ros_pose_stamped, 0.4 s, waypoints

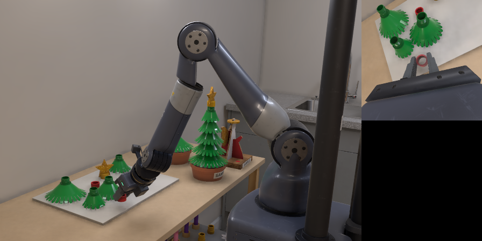R 534 125 47, 68 -15 -72, -22 -98 -1, 28. Base. Camera -239 1067 588, 50 -83 -24, -85 -52 3
pose: {position: {x: 0.5344, y: 0.1251, z: 0.0465}, orientation: {x: 0.921, y: -0.102, z: 0.373, w: 0.038}}
gripper: {position: 0.0283}
base: {forward: 0.0000, left: 0.0000, turn_left: 0.000}

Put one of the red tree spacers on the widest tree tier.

pose: {position: {x: 0.5411, y: 0.1004, z: 0.1321}, orientation: {x: 0.920, y: -0.102, z: 0.377, w: 0.039}}
gripper: {position: 0.0000}
base: {forward: -0.0004, left: -0.0001, turn_left: 0.000}
